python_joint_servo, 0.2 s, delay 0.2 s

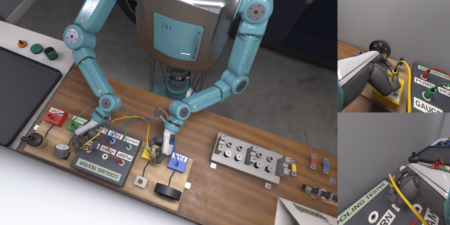R joints 56 27 -80 79 -5 -72 157, 634 -191 70, 70 27 -66, 38 -93 3, 4, tips 18 33 106, 19 59 108, 7 45 63. L joints 21 11 -40 93 -23 -49 112, 562 53 70, 53 -60 -61, -76 -65 -2, 3, tips 18 -33 106, 18 -59 109, 7 -45 63. Torso joints 366. Base. Camera 716 159 927, -38 -11 -92, -35 94 4
right.servo_j([0.974, 0.463, -1.405, 1.376, -0.085, -1.254, 2.748])
right.gripper.move(0.004)
right.move_thumb(0.018, 0.033, 0.106)
right.move_index(0.019, 0.059, 0.108)
right.move_middle(0.007, 0.045, 0.063)
left.servo_j([0.364, 0.198, -0.698, 1.618, -0.393, -0.854, 1.963])
left.gripper.move(0.003)
left.move_thumb(0.018, -0.033, 0.106)
left.move_index(0.018, -0.059, 0.109)
left.move_middle(0.007, -0.045, 0.063)
torso.move(0.366)
base.move(0.000, 0.000, 0.000)

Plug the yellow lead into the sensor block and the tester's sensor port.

right.servo_j([0.925, 0.447, -1.342, 1.357, -0.129, -1.238, 2.718])
right.gripper.move(0.000)
right.move_thumb(0.018, 0.037, 0.104)
right.move_index(0.020, 0.054, 0.105)
left.servo_j([0.361, 0.195, -0.696, 1.595, -0.404, -0.832, 1.973])
left.gripper.move(0.000)
left.move_thumb(0.018, -0.039, 0.104)
left.move_index(0.019, -0.051, 0.105)
left.move_middle(0.007, -0.045, 0.062)
base.move(0.000, 0.000, -0.001)
